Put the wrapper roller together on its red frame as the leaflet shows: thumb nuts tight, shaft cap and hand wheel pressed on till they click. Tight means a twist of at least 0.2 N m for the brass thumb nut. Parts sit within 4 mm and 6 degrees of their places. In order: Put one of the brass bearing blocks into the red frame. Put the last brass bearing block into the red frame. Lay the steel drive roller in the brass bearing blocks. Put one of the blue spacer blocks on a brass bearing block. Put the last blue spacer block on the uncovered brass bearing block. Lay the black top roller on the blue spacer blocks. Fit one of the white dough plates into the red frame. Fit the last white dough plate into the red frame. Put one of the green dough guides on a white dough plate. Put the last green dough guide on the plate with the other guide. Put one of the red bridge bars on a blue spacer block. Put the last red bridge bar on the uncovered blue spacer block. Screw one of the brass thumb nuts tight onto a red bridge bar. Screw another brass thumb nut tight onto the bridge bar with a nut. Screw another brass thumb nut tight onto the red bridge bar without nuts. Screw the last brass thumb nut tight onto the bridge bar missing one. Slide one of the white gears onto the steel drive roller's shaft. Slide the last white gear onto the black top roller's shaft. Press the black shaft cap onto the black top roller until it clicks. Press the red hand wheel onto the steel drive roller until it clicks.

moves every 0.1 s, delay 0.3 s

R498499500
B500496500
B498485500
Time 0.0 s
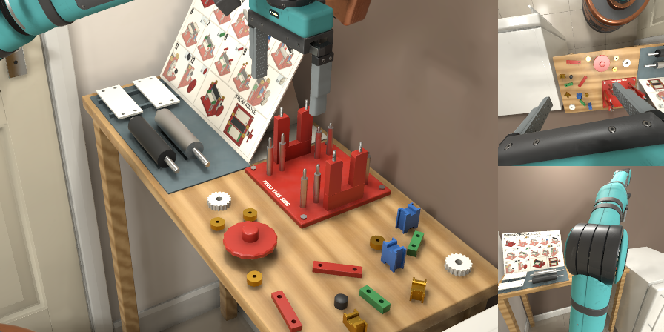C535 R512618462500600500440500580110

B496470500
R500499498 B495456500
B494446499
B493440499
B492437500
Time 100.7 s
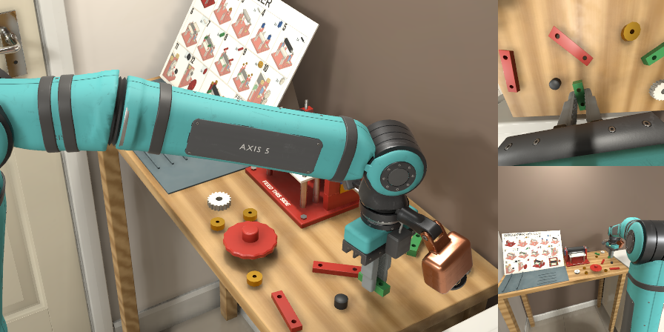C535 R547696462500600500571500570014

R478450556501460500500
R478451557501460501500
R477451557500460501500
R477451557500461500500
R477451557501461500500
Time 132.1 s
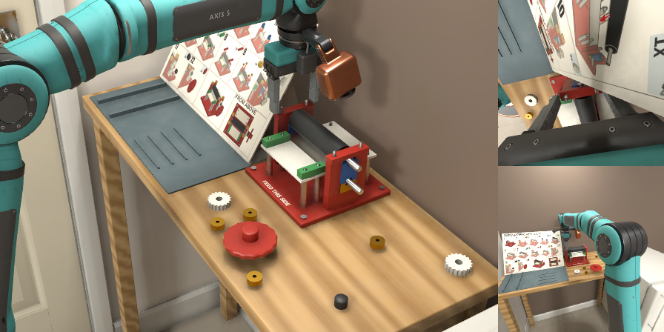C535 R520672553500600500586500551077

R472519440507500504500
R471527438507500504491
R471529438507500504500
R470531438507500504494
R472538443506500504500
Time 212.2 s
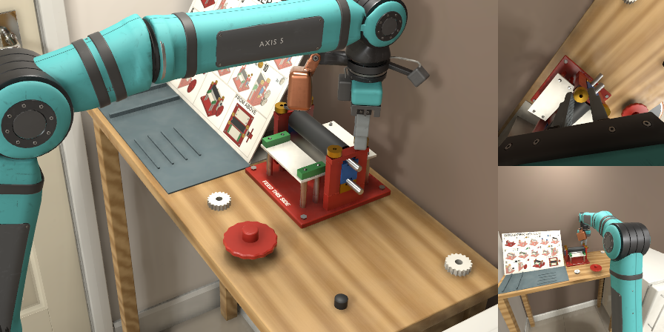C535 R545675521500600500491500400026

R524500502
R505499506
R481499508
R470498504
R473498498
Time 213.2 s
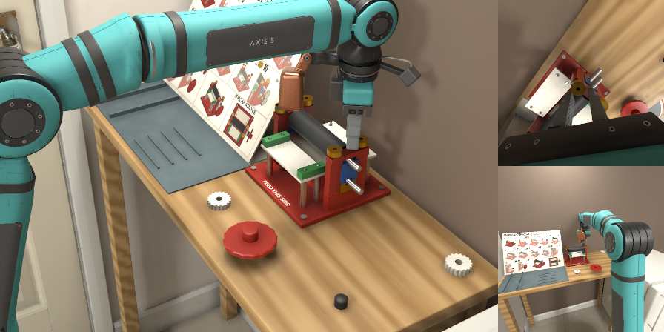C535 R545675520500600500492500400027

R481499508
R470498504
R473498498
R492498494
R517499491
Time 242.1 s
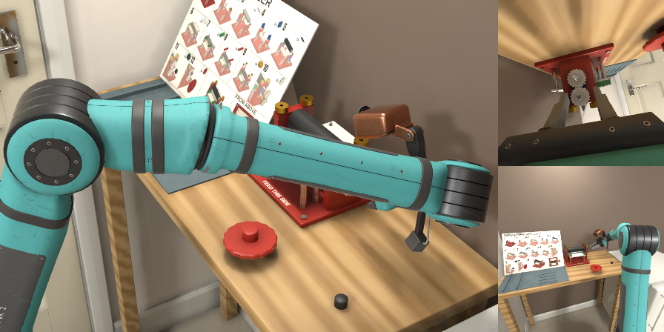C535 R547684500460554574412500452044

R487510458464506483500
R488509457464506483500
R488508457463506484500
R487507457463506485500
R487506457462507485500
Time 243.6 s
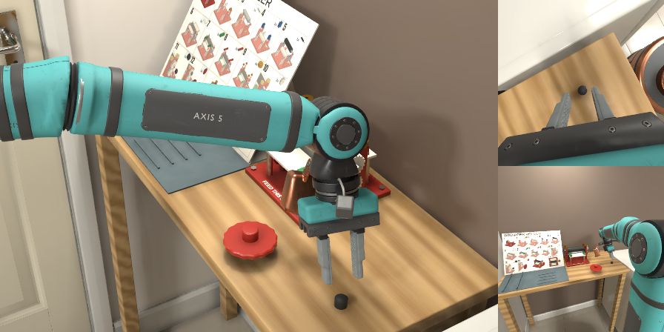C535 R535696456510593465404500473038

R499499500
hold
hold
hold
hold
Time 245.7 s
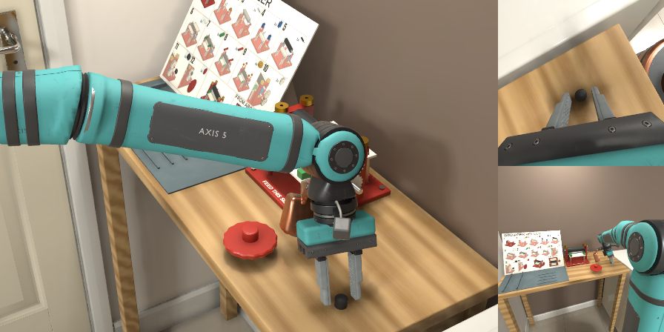C535 R535706456510593464404500473038

hold
hold
hold
hold
hold
R500485502502500500500
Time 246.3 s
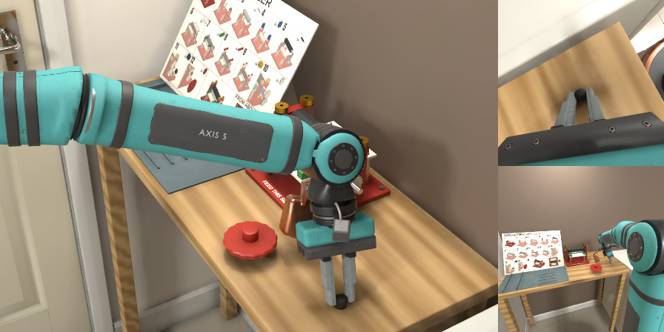C535 R535706456510593464404500473020

R501474506506499501500
R505470516515498504500
R509476527525496507500
R512484536532495510500
R513487540535494511500
R513486541536494512500
R513485541537493512500
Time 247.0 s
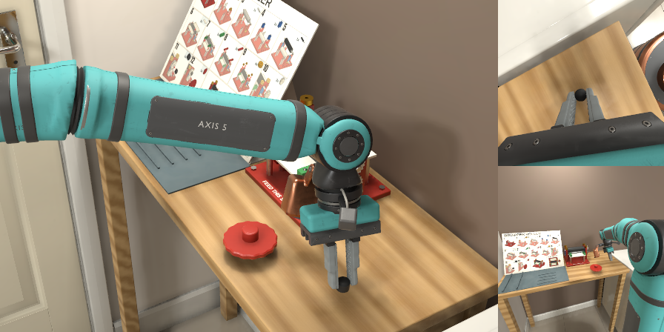C535 R537698461506598480404500471020

R513484541537493513500
R512484541537494514500
R512483540537494515500
R512482540536494516500
R512481539536493516500
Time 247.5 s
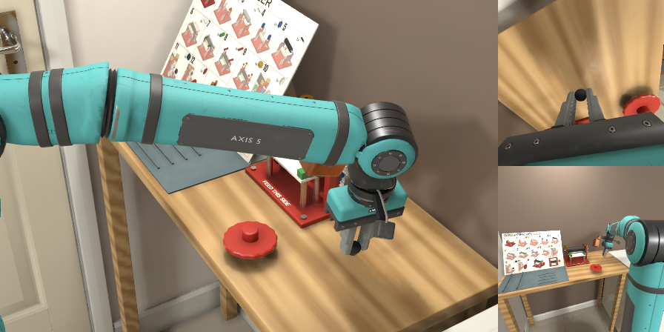C535 R542693477489596527407500462020

R512480538536493517500
R511479538536494517500
R510480537534494517500
R504483537528495515500
R498487534520496511500
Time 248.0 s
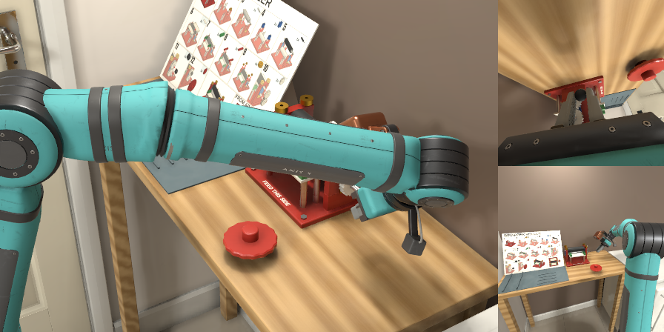C535 R547687492466568565411500454020

R495492525
R495495515506499503500
hold
hold
hold
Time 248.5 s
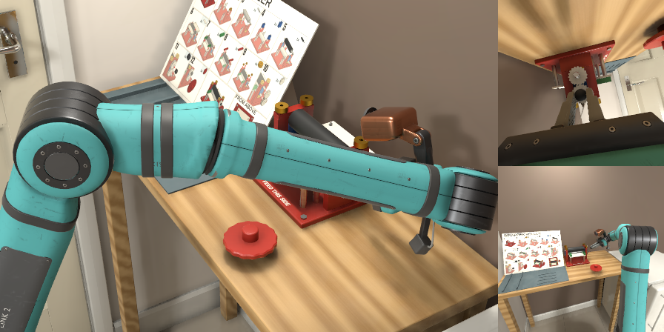C535 R548681505453539579414500449020

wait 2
R498499501
R497499503
R496499505
R496499507
R495498507
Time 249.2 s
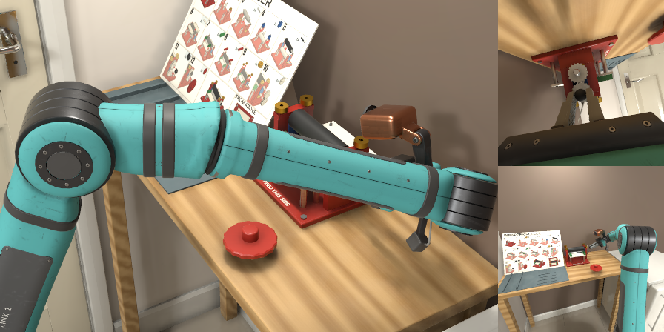C535 R548681506453537580414500449020

R495498507
R495498507
R495499507
R496499506
hold
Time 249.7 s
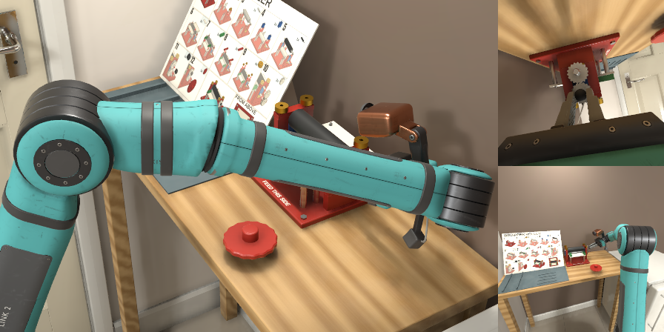C535 R547681508453537580414500449020

hold
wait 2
R497498502
R496498503
R495498505
R495499506
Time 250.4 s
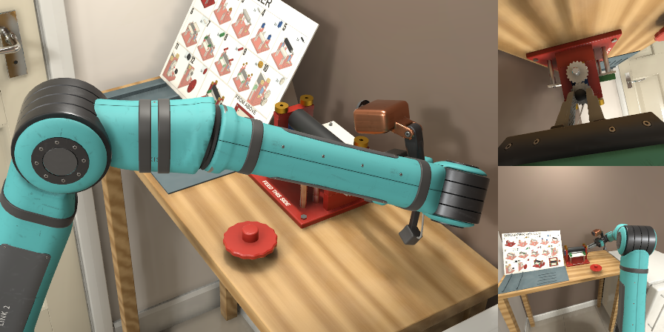C535 R546681510453537580414500449020

hold
hold
hold
R497499504
R498499501
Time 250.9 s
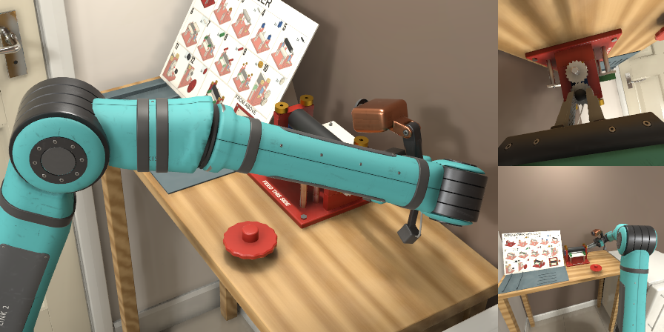C535 R545681511453538580414500450020

R500499498
R501499496
R502499495
hold
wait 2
R499499500
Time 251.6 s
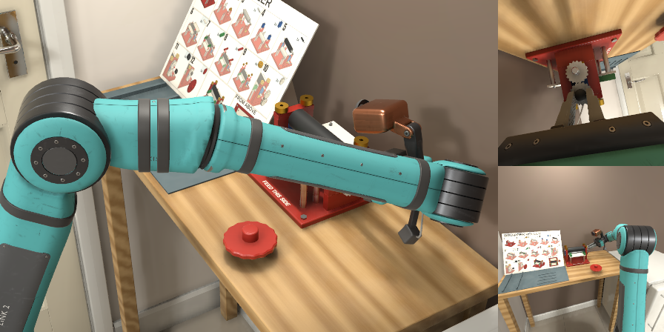C535 R546681510453537580414500449020

R498499502
R497498503
R497499503
R497499503
R497499502500500500510
R498499501500500500507
hold
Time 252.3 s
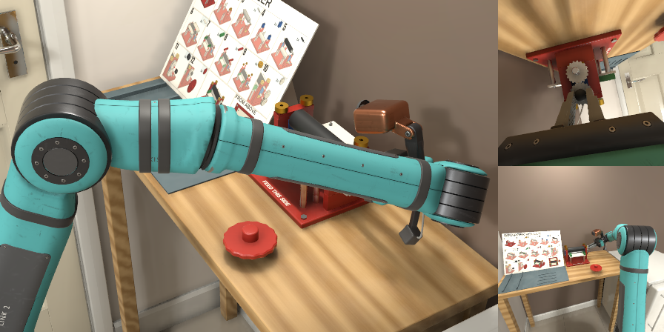C535 R546681510453537580414500449020

hold
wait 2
R505498489
R511498477499500499500
R513499459495500497500
R507501450490500494503
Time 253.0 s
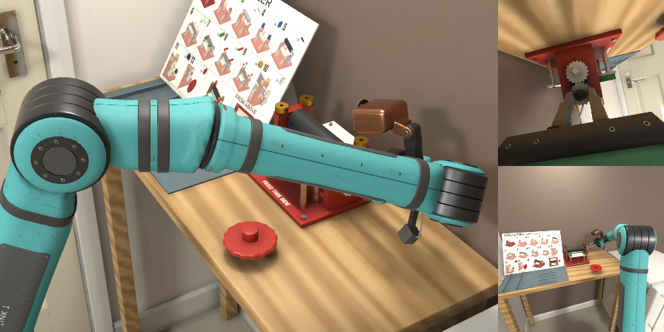C535 R545681511453537580414500449027

R487502453482500490500
R467504464475500486500
R452504476470500483500
R445504483468500482505
R445504487468500481500
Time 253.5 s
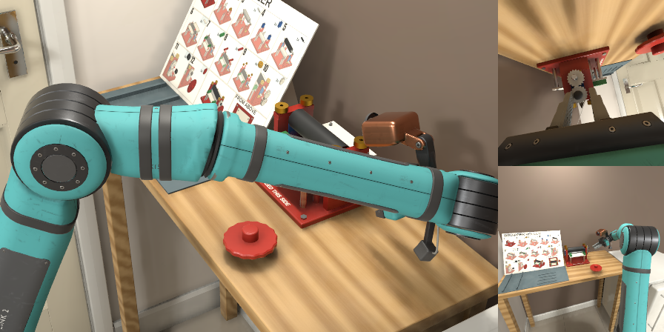C535 R548682495456549575414500449030

R446504489468500481500
R449503491468500481500
R452502492468499482504
R456501493468500482500
R459500495468500482500
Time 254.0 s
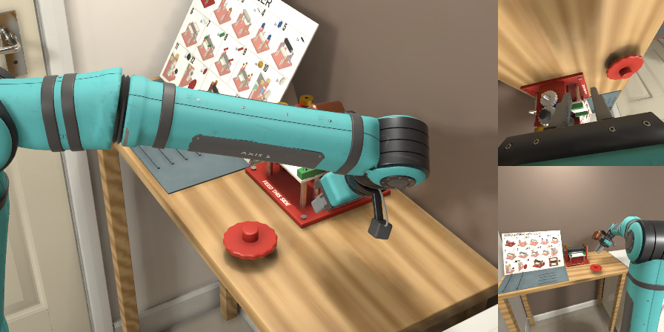C535 R527685489473584547414500450035

R462499497468500481500
R465498499468499481505
R468497500469499481500
R470498500470500482500
R475503500475500485500
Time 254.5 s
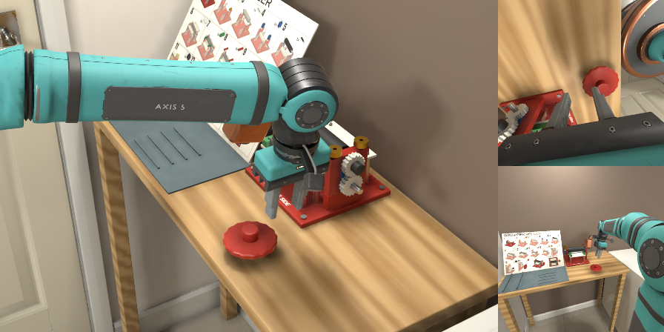C535 R511686486496600505414500450044

R481509500481500489500
R489509500489500493500
hold
R497502500498500499500
hold
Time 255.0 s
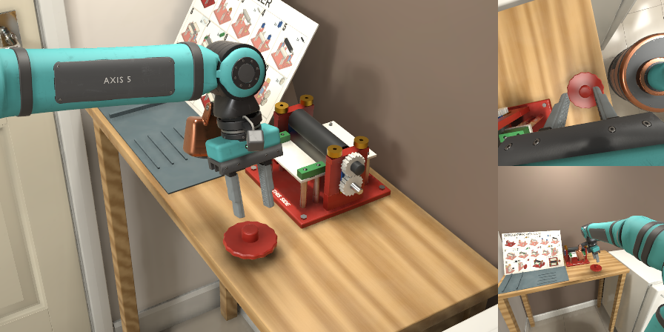C535 R500687486517594470414500449044

hold
hold
R499511499
R500523499
R500530499
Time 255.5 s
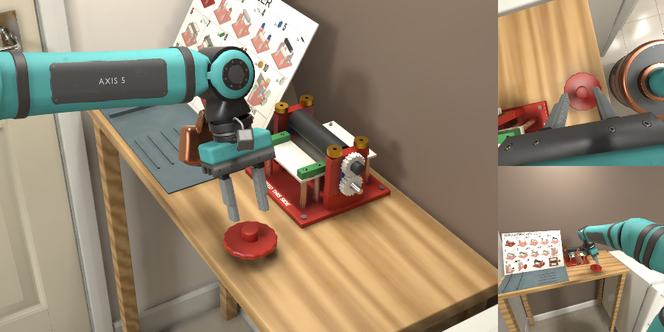C535 R500688487519593467414500449044

R500527500
R499517500
hold
hold
hold
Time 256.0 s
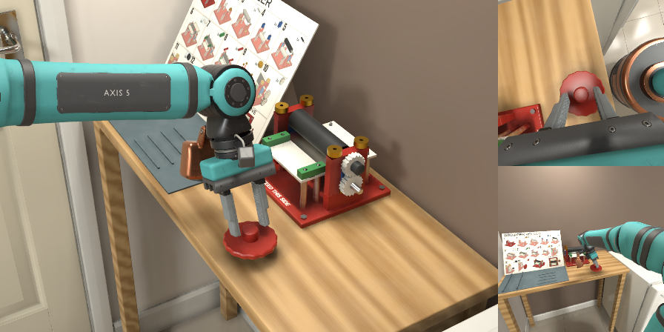C535 R500698487519593467414500449044

R499499500500500500471
hold
hold
hold
hold
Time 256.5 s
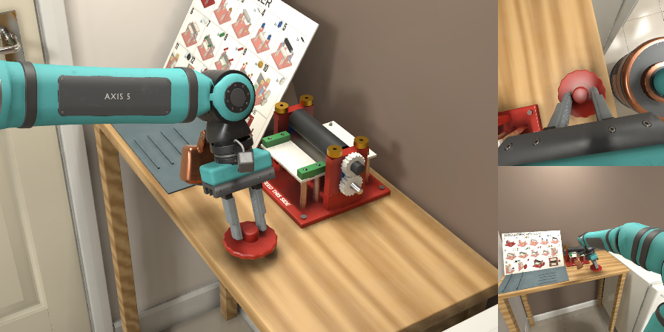C535 R500698487519593467414500449026

hold
R501487499502500501500
R504476499505500503500
R512476498514500507500
R521485498522500512500
R529495498529500516500
R534499499532500518500
R536500500533500519500
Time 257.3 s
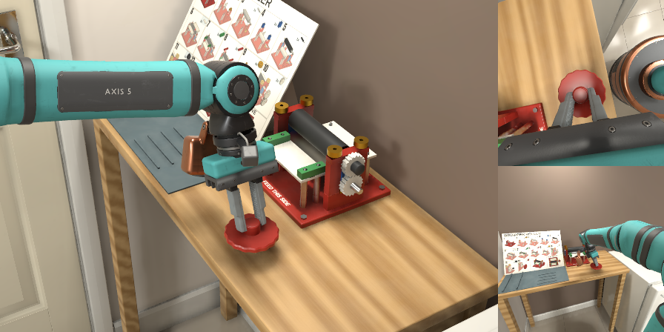C535 R502693487515596475414500449026

R538500501533500519500
R540500502533500519500
R543499503533500518500
R546498504533500518500
R549497506534500519500
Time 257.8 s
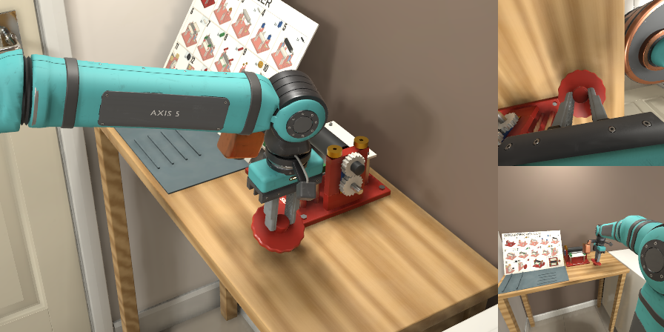C535 R515693487489598517414499449026

R553497508534500519500
R557498510534500519500
R559497511533500519500
R558497512532500519500
R543497517526500515500
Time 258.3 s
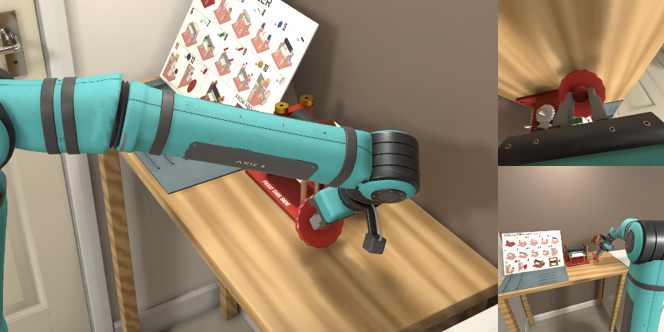C535 R534692489466574557414500449026

R525498521519500511500
R509497519511500506500
R501497512
hold
hold
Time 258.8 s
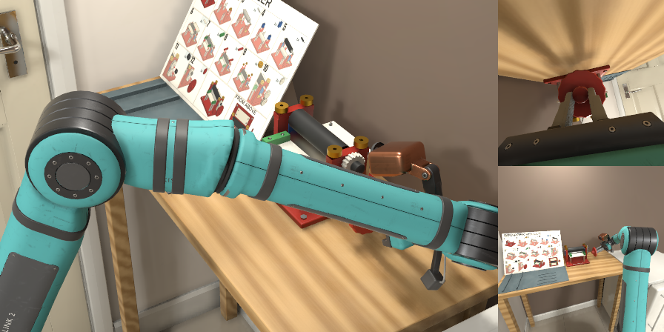C535 R553692495453540579414500449026

hold
hold
hold
hold
R498498502
R496498504
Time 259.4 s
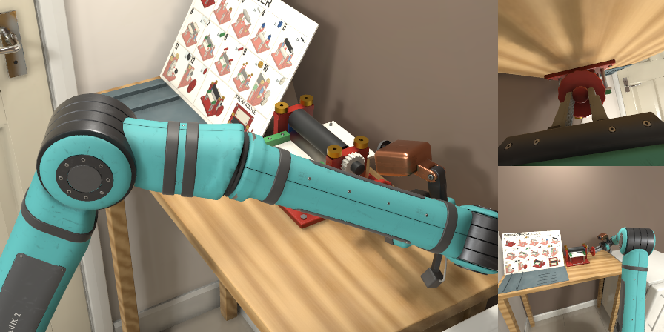C535 R553692497453537580414500449026

R495498506
R495498507
R495498507
R495498507
R495498507
R495498507
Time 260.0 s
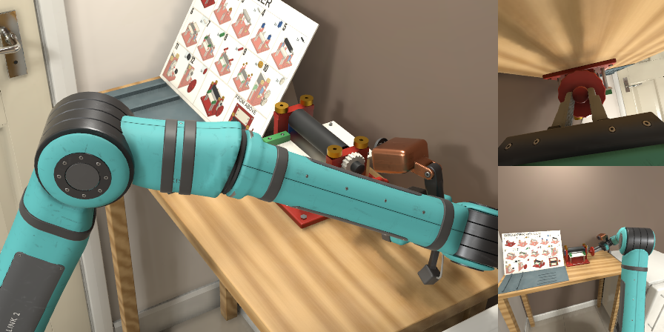C535 R552692499453538580414500449026

R495499506
R495499506
R495499507
R495498507
hold
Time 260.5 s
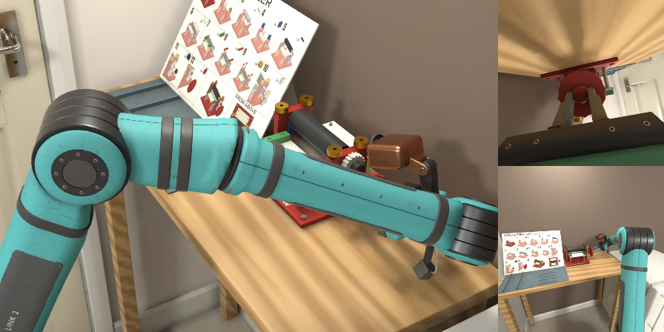C535 R551692501453538580414500449026

hold
R498498501
hold
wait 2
R497499502
R496499503
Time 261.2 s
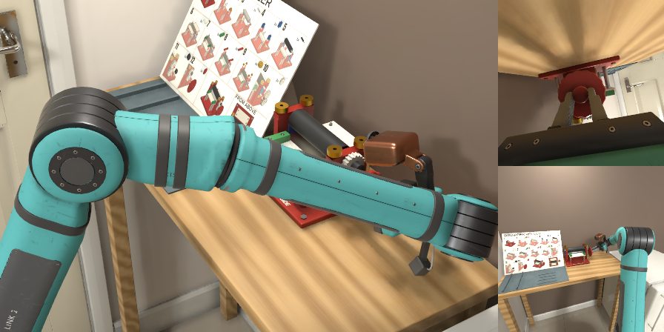C535 R550692503453538580414500449026

R496499505
R496498505500500500500
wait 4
R498499501
R499499499
R500499497
R501498495
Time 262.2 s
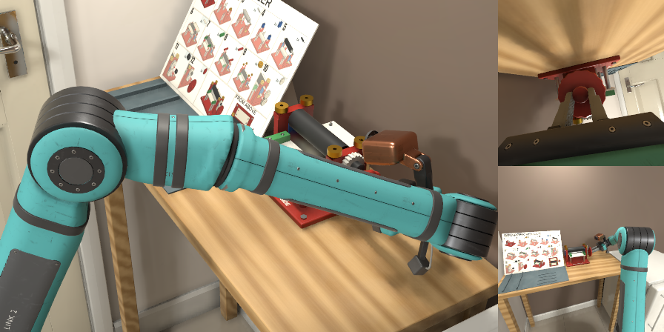C535 R549692504453538580414500449026

hold
hold
hold
R499498501
R498498503
